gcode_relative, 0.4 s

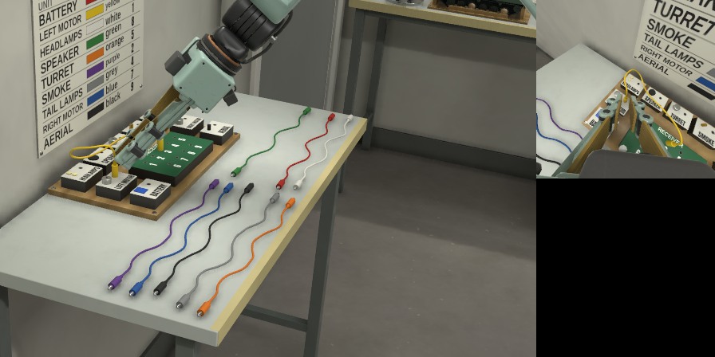R 1009 -171 866, 56 31 -77, 50 -87 0, 19. Camera 309 1178 1577, 27 -86 -44, -94 -34 8

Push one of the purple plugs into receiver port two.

G91 G1 X-20.2 Y-11.4 Z52.0 A-3.3 B5.4 C5.6 S18.9
